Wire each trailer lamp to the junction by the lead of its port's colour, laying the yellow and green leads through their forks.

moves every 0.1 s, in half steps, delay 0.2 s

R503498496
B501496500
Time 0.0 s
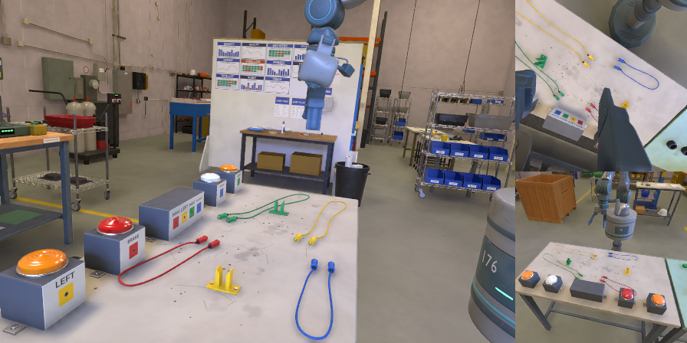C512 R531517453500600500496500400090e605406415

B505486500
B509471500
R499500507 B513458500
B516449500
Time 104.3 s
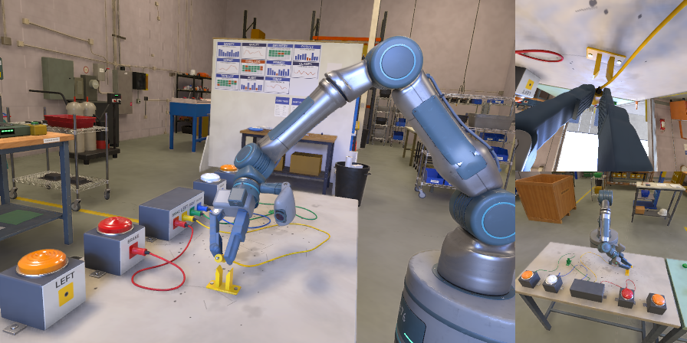C512 R488579402483560422596492473012e571478446

R492522468
R497522463
R497524463500502500500
R493522461502502499500
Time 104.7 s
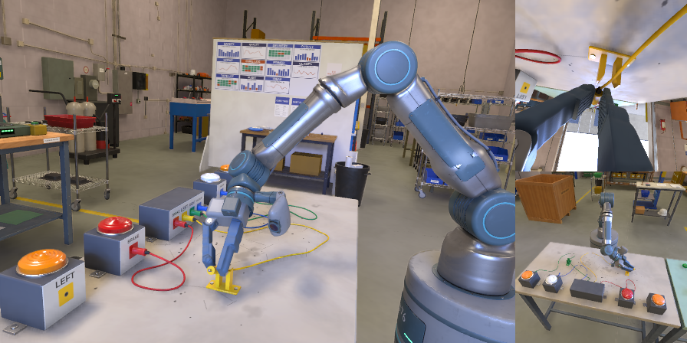C512 R485583397483560422596492473012e567481444

R490518460504504495500
R475512457512512489500
R462506454517518484500
R455500458518524484500
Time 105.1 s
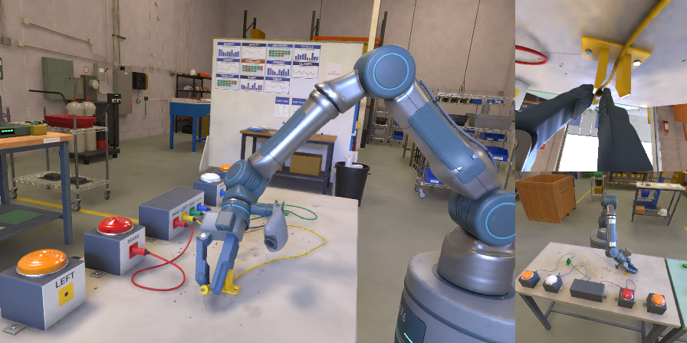C512 R483588388483562424595490470012e564483439

R455496465517528484500
R457492475511534487500
R461490482506536490500
R464488487503538494500
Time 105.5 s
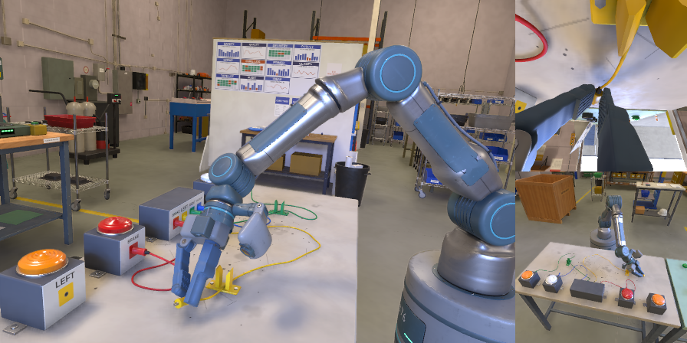C512 R473588380478573436586483452012e564485432

R465488489502538495500
R466488491502540495500
R466488491501540493500
R466488491501538493500
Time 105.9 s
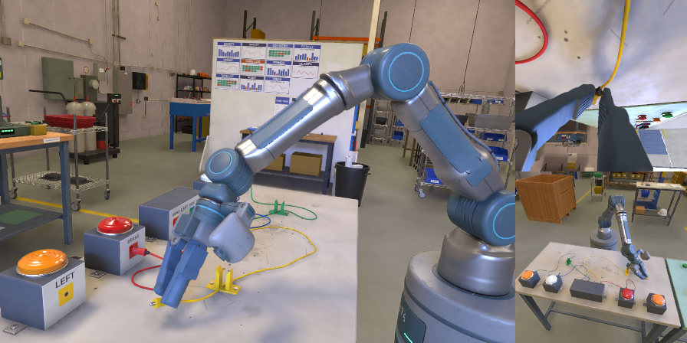C512 R465587377466577445569480430012e565484427

R466490491501538493500
R466490491501538493500
R466492491499540494500
R465494494499540494500
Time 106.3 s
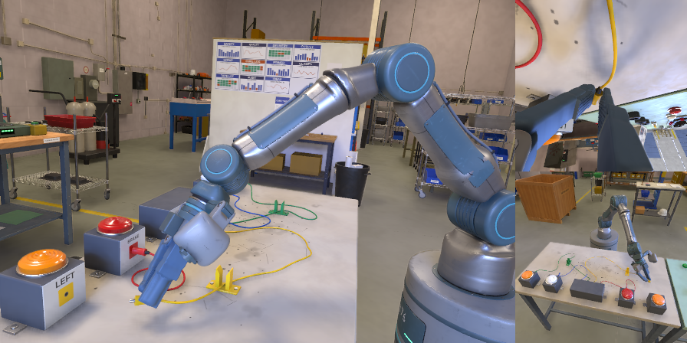C512 R458585374457579457545477414012e565485422

R466494495499538494500
R466494495497538495500
R465496498497540495500
R464498496495540496500
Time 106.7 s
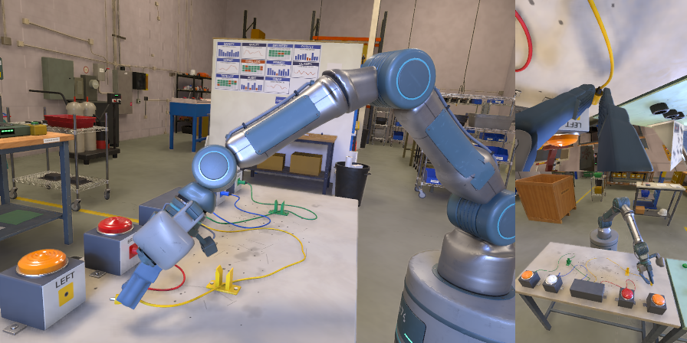C512 R450584372451581469519475405012e563488418

R465500498495540494500
R464506501495538496500
R464508501495534496500
R472514503496524497500
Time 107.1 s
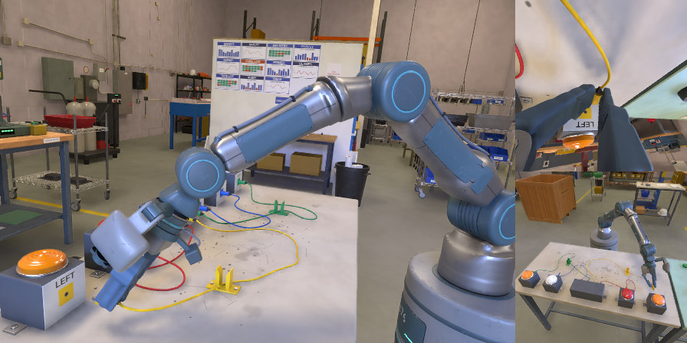C512 R442585371448583481490472404012e560493413

R482514505
R493508504
R499502503
R501496502500502500500
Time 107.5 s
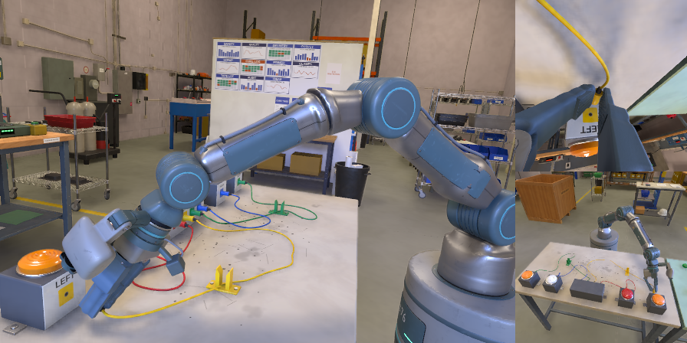C512 R436588372447584487477471407012e555501410

hold
hold
hold
hold
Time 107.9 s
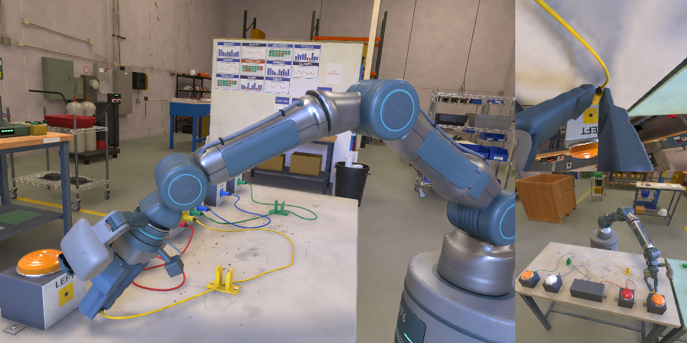C512 R436589372447584487476471407012e555501410

R504496503
hold
R502494504
hold
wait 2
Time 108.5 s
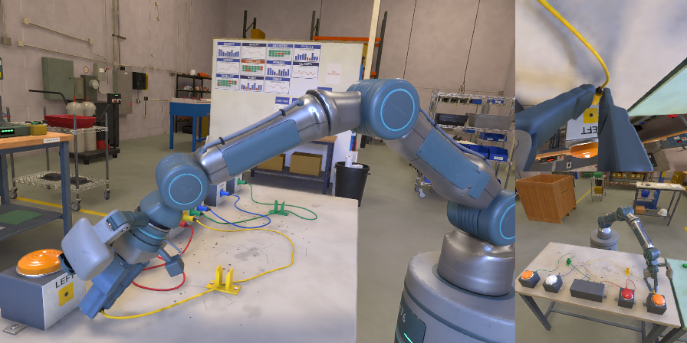C512 R436588372447584487476471407012e555501410

R490490503
R479484507
R477484508
R480490506
R485492506
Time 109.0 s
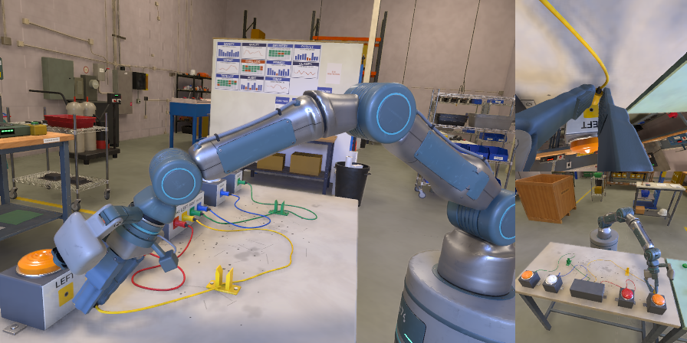C512 R433587372447584488476471407012e554503410

R489494506
R489496506
R487496505
R480498508
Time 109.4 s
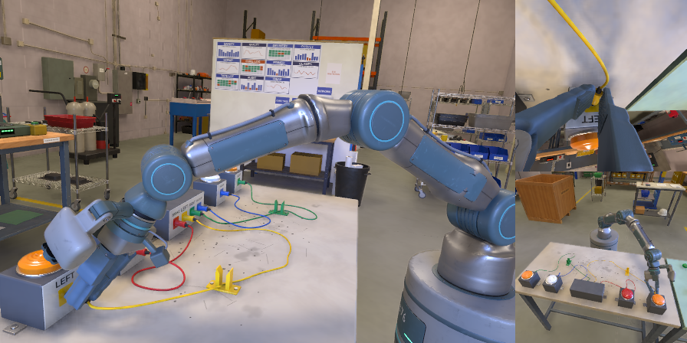C512 R430586373448584487476471407012e552506411

R473500510
R473500510
R473498510
R471498509
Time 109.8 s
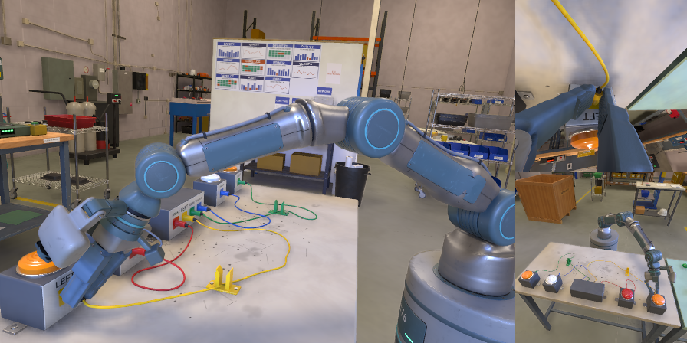C512 R428586374448585488475472407012e550510411

R474500507
R488498502
R502498499
R504498500
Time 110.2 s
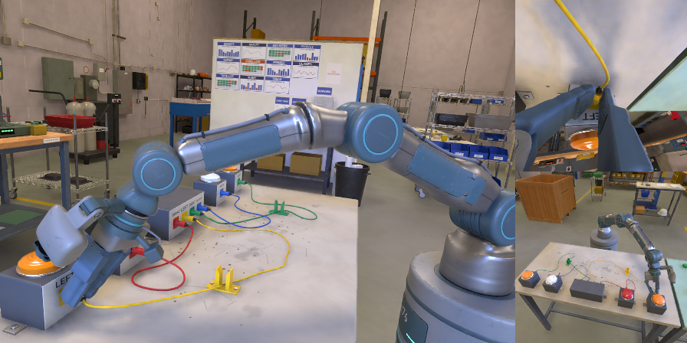C512 R428586374449585488475472407012e548513411

hold
R503498501
hold
R504496503
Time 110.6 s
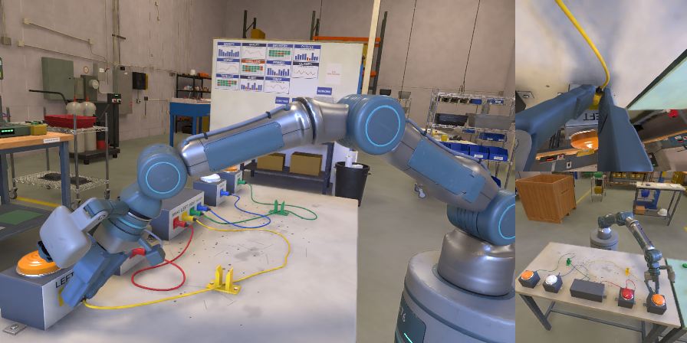C512 R428586374447584488476471407012e550509411

hold
hold
hold
hold
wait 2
